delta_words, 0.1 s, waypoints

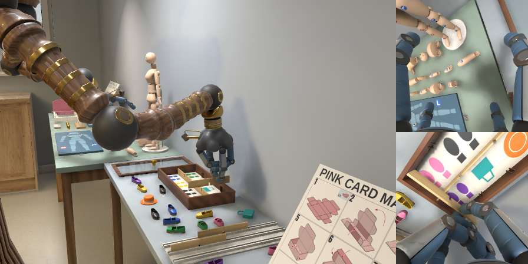R 70 417 1216, 10 99 3, 92 -10 38, 0, tips 0 35 115, 9 -1 177, 0 -8 139, -9 -1 177. L -385 320 1734, 38 78 49, 70 10 -70, 195, tips 0 110 179, 110 0 179, 0 -110 179, -110 0 179. Base. Camera 500, 0 21 98, 100 0 0

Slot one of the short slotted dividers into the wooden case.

R left 24 up 2 away 48 tipaway 0t500500506i485500491m500492489r515500490 L up 1 near 1 B500500500
